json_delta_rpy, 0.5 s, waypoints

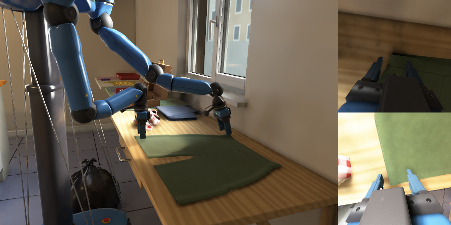R 300 108 823, 3 4 -100, 33 -94 -2, 66. L 727 170 840, 29 10 -95, 33 -94 0, 65. Base. Camera 518 -1161 1264, -6 97 -25, 100 7 2

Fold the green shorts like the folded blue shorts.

{"right": {"position": {"x": -1.1, "y": -0.5, "z": -7.2}, "rotation": {"roll": 1.2, "pitch": -1.1, "yaw": 0.0}}, "left": {"position": {"x": 2.1, "y": -0.3, "z": -21.3}, "rotation": {"roll": 1.0, "pitch": -2.6, "yaw": -2.5}}, "base": {"forward": 0.1, "left": -0.1, "turn_left": 0.0}}
